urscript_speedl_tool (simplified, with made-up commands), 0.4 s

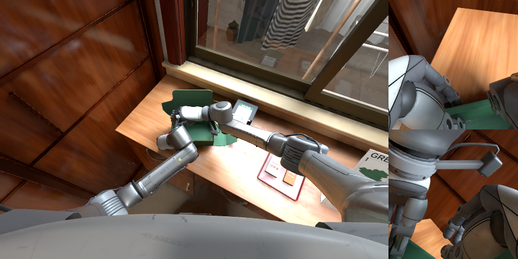R -82 693 461, -55 82 14, -83 -56 0, 9, tips 16 38 134, 25 63 135, 6 63 135, -11 64 131. L -118 781 420, 22 86 46, 95 -30 10, 11, tips 16 -34 134, 25 -61 136, 7 -62 136, -12 -61 132. Base. Head 2 58. Camera 815, 0 85 53, 100 0 0

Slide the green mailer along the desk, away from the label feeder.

right: speedl(in_tool([0.006, -0.055, -0.057, 0.12, -0.07, 0.39]), a=5)
right: rq_move(234)
right: set_thumb([0.000, 0.000, 0.000])
right: set_index([0.000, 0.000, 0.000])
right: set_middle([0.000, 0.000, 0.000])
right: set_ring([0.000, 0.000, 0.000])
left: speedl(in_tool([0.002, -0.005, -0.006, 0.00, 0.00, 0.00]), a=5)
left: rq_move(255)
left: set_thumb([0.002, -0.029, -0.008])
left: set_index([-0.003, 0.015, -0.007])
left: set_middle([-0.002, 0.006, -0.005])
left: set_ring([0.001, -0.002, -0.001])
set_base([0.000, 0.000, 0.000])
set_head([0.00, 0.00])
